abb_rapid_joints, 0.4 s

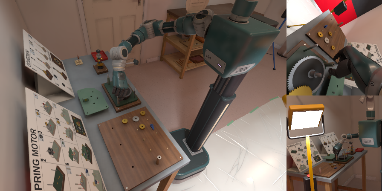R joints 54 54 -66 101 92 -53 -67, 526 -121 73, 32 3 -95, -9 100 0, 18, tips 15 24 125, 15 70 126, 6 43 70, -10 40 64, -22 40 58. Torso joints 767. Base. Camera 658 471 671, -30 -65 -70, -93 36 7
MoveAbsJ [53.6,54.1,-65.7,101.2,91.7,-52.9,-66.5], vmax, fine, tool0;
g_MoveTo 17.9;
Set_thumb [15.1,23.8,124.6];
Set_index [15.1,70.2,125.9];
Set_middle [6.4,43.0,70.4];
Set_ring [-10.0,39.9,63.5];
Set_little [-21.9,39.7,58.2];
Set_torso [767.5];
Set_base [0.0,0.0,0.0];

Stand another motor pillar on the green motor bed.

MoveAbsJ [53.8,54.1,-65.6,101.4,91.7,-53.2,-66.2], vmax, fine, tool0;
g_MoveTo 17.7;
Set_thumb [15.2,23.9,124.7];
Set_index [15.1,70.0,125.8];
Set_middle [6.4,43.8,74.3];
Set_ring [-10.0,39.9,65.9];
Set_little [-20.8,38.7,60.0];
